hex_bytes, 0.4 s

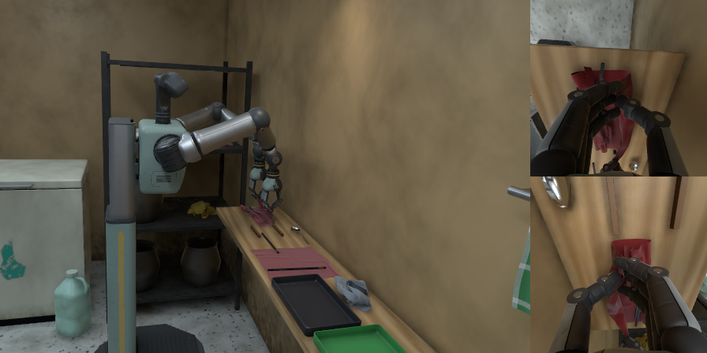R 65 616 2002, 1 100 0, -96 1 -27, 0, tips 0 -5 143, 23 2 144, 0 11 147, -23 3 144. L 4 616 2196, 2 100 0, 96 -2 27, 0, tips 0 6 143, 23 -3 144, 0 -11 147, -23 -2 144. Base. Camera 691, 1 23 97, 100 -6 0

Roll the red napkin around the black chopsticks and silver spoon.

80CA3F8297E9805801FF18008008008008008008008008008008008007EE5B182481D80A800FFF800800800800800800800800800800800800800800800
